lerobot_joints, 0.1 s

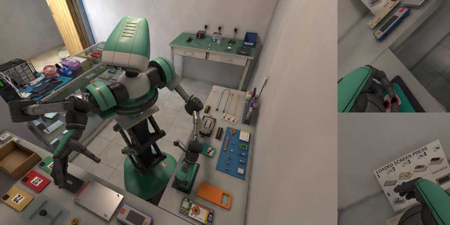R joints 69 113 -31 140 68 -89 149, 380 -432 408, 84 2 -54, -9 -98 -17, 96, tips 15 -12 123, 21 106 124, 4 106 125, -13 107 122, -28 104 102. L joints 54 15 -61 79 66 -63 -28, 490 -79 8, 0 -1 -100, -23 97 -1, 4, tips 18 -33 106, 19 -58 108, 7 -45 63, -10 -43 56, -22 -42 51. Torso joints 297. Base. Camera 764 -399 893, -55 49 -68, 68 74 -2
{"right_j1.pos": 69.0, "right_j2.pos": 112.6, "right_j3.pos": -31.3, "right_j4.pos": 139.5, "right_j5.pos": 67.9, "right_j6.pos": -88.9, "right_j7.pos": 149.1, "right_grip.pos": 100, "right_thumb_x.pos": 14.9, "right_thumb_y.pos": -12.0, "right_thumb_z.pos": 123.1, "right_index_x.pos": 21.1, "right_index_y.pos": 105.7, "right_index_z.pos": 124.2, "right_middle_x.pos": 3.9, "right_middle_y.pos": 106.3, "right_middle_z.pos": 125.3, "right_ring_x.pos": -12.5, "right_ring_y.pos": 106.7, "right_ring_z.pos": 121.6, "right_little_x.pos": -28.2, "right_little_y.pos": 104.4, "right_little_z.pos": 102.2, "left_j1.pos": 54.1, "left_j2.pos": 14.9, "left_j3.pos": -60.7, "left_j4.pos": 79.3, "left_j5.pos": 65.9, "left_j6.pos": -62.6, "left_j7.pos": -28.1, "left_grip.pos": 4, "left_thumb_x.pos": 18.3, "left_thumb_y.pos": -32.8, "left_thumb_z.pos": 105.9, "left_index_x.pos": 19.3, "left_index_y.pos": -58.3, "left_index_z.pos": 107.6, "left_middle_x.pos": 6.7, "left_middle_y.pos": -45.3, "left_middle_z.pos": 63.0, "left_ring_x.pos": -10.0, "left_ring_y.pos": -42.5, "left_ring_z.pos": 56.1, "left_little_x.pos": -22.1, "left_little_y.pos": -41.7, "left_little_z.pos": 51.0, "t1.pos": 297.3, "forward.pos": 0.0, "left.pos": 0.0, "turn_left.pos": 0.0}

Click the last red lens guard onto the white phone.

{"right_j1.pos": 69.0, "right_j2.pos": 112.5, "right_j3.pos": -31.1, "right_j4.pos": 139.4, "right_j5.pos": 67.9, "right_j6.pos": -89.0, "right_j7.pos": 149.0, "right_grip.pos": 100, "right_thumb_x.pos": 14.9, "right_thumb_y.pos": -12.0, "right_thumb_z.pos": 123.1, "right_index_x.pos": 21.1, "right_index_y.pos": 105.6, "right_index_z.pos": 124.3, "right_middle_x.pos": 3.9, "right_middle_y.pos": 106.3, "right_middle_z.pos": 125.3, "right_ring_x.pos": -12.6, "right_ring_y.pos": 106.7, "right_ring_z.pos": 121.6, "right_little_x.pos": -28.2, "right_little_y.pos": 104.3, "right_little_z.pos": 102.2, "left_j1.pos": 54.2, "left_j2.pos": 15.0, "left_j3.pos": -60.8, "left_j4.pos": 79.5, "left_j5.pos": 65.9, "left_j6.pos": -63.1, "left_j7.pos": -28.0, "left_grip.pos": 0, "left_thumb_x.pos": 18.4, "left_thumb_y.pos": -38.8, "left_thumb_z.pos": 102.6, "left_index_x.pos": 20.3, "left_index_y.pos": -48.5, "left_index_z.pos": 104.1, "left_middle_x.pos": 6.7, "left_middle_y.pos": -45.4, "left_middle_z.pos": 63.0, "left_ring_x.pos": -10.1, "left_ring_y.pos": -42.6, "left_ring_z.pos": 56.0, "left_little_x.pos": -21.5, "left_little_y.pos": -42.0, "left_little_z.pos": 51.6, "t1.pos": 296.9, "forward.pos": 0.0, "left.pos": -0.1, "turn_left.pos": 0.0}
